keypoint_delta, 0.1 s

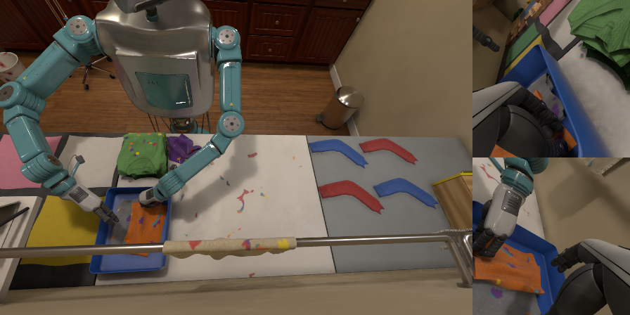R -392 766 157, 7 97 -21, 83 -17 -53, 96, tips 15 -12 123, 22 105 124, 4 106 125. L -257 884 224, 2 100 -5, 98 -1 21, 11, tips 15 -32 124, 21 -56 126, 4 -58 125. Base. Camera 905, 8 89 45, 100 -9 0

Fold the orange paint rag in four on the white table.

R500500500t500500500i501500500m500500500 L498503500495500498510500502t500496500i500506500m500504500 B500500500
